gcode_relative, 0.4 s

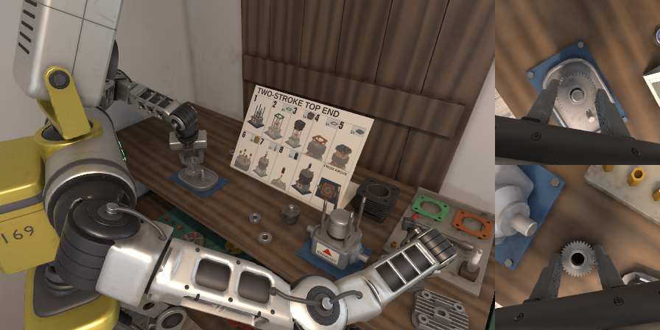R 597 -288 17, 14 34 -93, 93 -38 0, 42. L 332 329 79, 13 35 -93, 94 -35 0, 49. Base. Camera 92 -570 679, 37 74 -57, 89 -45 -1

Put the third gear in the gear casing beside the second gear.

T1 G91 G1 X-2.3 Y-2.2 Z24.0 A0.0 B0.1 C-3.0 S31.8
T2 G91 G1 X-0.1 Y0.1 Z-19.5 A0.0 B0.0 C0.0 S38.6
